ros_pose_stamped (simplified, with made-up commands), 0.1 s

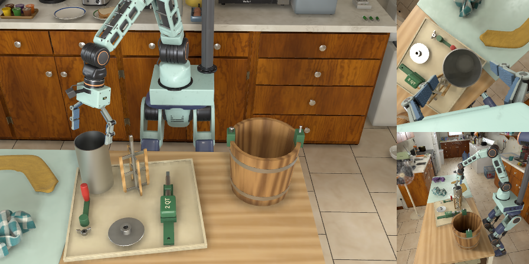R 494 -251 222, 22 -14 -97, -52 -85 0, 138. Base. Camera 1650 133 1117, -80 -2 -60, -2 100 0
pose: {position: {x: 0.4945, y: -0.2507, z: 0.2224}, orientation: {x: 0.954, y: -0.269, z: 0.124, w: 0.038}}
gripper: {position: 0.1380}
base: {forward: 0.0000, left: 0.0000, turn_left: 0.000}

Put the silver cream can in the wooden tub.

pose: {position: {x: 0.5004, y: -0.2540, z: 0.1990}, orientation: {x: 0.954, y: -0.270, z: 0.126, w: 0.038}}
base: {forward: -0.0002, left: -0.0001, turn_left: 0.000}
